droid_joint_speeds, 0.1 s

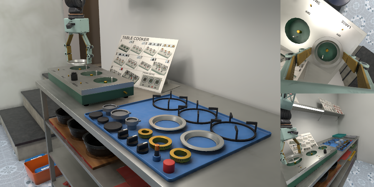R joints -21 44 98 0 38 -4, 781 295 131, 0 0 -100, -43 90 0, 140. Torso joints 148. Base. Camera 191 -1209 427, 54 79 -30, 83 -56 0

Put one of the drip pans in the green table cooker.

[0.00, 0.08, 0.00, 0.00, -0.09, 0.00, 0.26, 0.000, 0.000, 0.000, 0.00]
